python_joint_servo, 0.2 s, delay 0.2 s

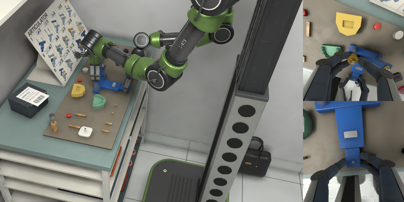R joints -11 -15 95 41 -67 84, 396 -97 889, 21 1 -98, 1 -100 -1, 28, tips 0 -23 145, 12 22 145, -12 22 145. L joints -25 15 76 32 -67 123, 527 -47 963, -1 2 -100, 25 -97 -2, 16, tips 0 18 144, 12 -16 146, -12 -15 146. Torso joints 831. Base. Camera 102 1089 1947, 10 -72 -68, -97 -21 8
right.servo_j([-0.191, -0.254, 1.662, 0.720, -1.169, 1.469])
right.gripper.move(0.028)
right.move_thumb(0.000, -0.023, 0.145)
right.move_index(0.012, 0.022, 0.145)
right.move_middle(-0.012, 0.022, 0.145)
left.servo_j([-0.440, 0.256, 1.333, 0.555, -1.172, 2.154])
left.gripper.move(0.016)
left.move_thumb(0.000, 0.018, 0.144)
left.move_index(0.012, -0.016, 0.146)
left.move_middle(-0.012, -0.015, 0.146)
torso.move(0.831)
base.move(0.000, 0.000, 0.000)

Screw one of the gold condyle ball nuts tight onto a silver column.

right.servo_j([-0.191, -0.254, 1.662, 0.720, -1.169, 1.468])
right.gripper.move(0.013)
right.move_thumb(0.000, -0.001, 0.136)
right.move_index(0.012, 0.002, 0.138)
right.move_middle(-0.012, 0.002, 0.138)
left.servo_j([-0.422, 0.487, 0.986, 0.635, -1.770, 1.168])
left.gripper.move(0.001)
left.move_thumb(0.000, 0.013, 0.143)
left.move_index(0.012, -0.010, 0.144)
left.move_middle(-0.012, -0.012, 0.145)
